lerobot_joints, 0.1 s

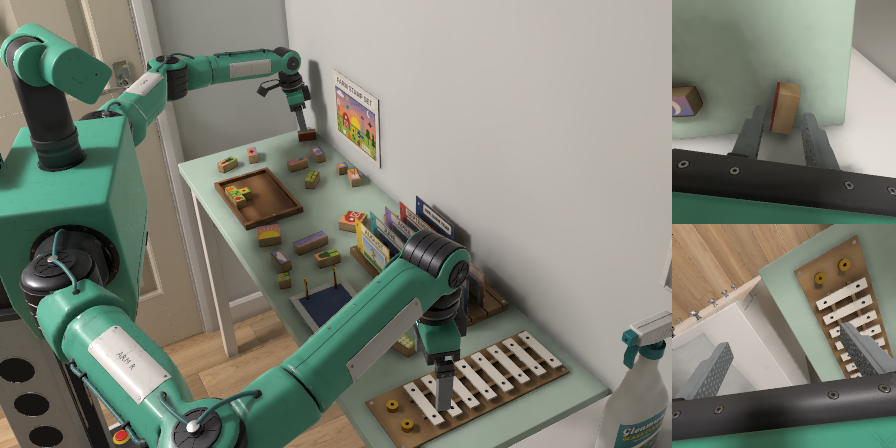R joints 90 60 -77 94 -89 102 -146, 601 -399 221, 0 0 -100, 0 100 0, 110. L joints 76 77 -86 51 98 -73 -28, 527 820 55, 15 0 -99, 0 100 0, 37. Torso joints 566. Base. Camera 393 -1112 1004, 9 82 -57, 99 -15 -6
{"right_j1.pos": 90.0, "right_j2.pos": 59.9, "right_j3.pos": -77.5, "right_j4.pos": 94.1, "right_j5.pos": -89.1, "right_j6.pos": 102.4, "right_j7.pos": -145.7, "right_grip.pos": 100, "left_j1.pos": 76.4, "left_j2.pos": 77.1, "left_j3.pos": -86.3, "left_j4.pos": 50.5, "left_j5.pos": 97.8, "left_j6.pos": -72.9, "left_j7.pos": -27.7, "left_grip.pos": 33, "t1.pos": 565.9, "forward.pos": 0.0, "left.pos": 0.0, "turn_left.pos": 0.0}

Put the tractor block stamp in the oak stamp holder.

{"right_j1.pos": 90.0, "right_j2.pos": 59.9, "right_j3.pos": -77.5, "right_j4.pos": 94.1, "right_j5.pos": -89.1, "right_j6.pos": 102.4, "right_j7.pos": -145.8, "right_grip.pos": 100, "left_j1.pos": 73.9, "left_j2.pos": 76.2, "left_j3.pos": -86.4, "left_j4.pos": 49.5, "left_j5.pos": 99.1, "left_j6.pos": -70.7, "left_j7.pos": -28.3, "left_grip.pos": 33, "t1.pos": 565.9, "forward.pos": 0.0, "left.pos": 0.1, "turn_left.pos": 0.0}
